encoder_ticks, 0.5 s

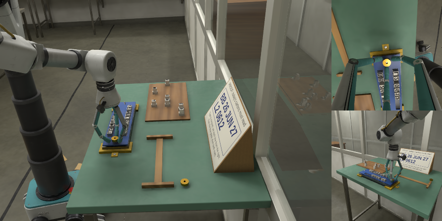R joints 54 81 -91 129 60 -66 -77, 360 -380 46, 0 0 -100, -66 75 0, 30, tips 0 -22 199, 19 11 199, -18 11 199. Torso joints 524. Base. Camera 382 -1311 680, 16 85 -50, 98 -21 -5
2658,2968,1015,3511,2734,1297,1171,30,0,-22,199,19,11,199,-18,11,199,524,0,0,2048

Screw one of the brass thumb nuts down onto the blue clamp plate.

2715,2968,954,3513,2734,1303,341,24,0,-18,199,16,9,199,-14,9,199,523,0,0,2048
